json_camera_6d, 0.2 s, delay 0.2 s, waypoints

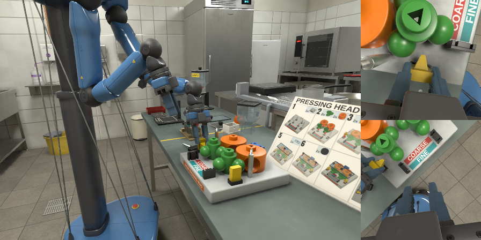R -21 -32 743, 35 92 15, -27 25 -93, 26. L 91 86 892, 15 99 -5, -94 13 -30, 31. Base. Camera 1208, -3 -96 -28
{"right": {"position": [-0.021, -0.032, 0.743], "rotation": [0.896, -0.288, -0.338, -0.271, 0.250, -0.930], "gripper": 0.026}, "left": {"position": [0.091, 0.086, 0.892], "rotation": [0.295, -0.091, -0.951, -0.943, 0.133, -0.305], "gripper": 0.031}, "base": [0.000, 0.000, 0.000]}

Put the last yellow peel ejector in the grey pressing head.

{"right": {"position": [-0.020, -0.031, 0.743], "rotation": [0.898, -0.287, -0.333, -0.265, 0.250, -0.931], "gripper": 0.026}, "left": {"position": [0.091, 0.087, 0.892], "rotation": [0.297, -0.092, -0.951, -0.942, 0.137, -0.307], "gripper": 0.042}, "base": [0.000, 0.000, 0.000]}
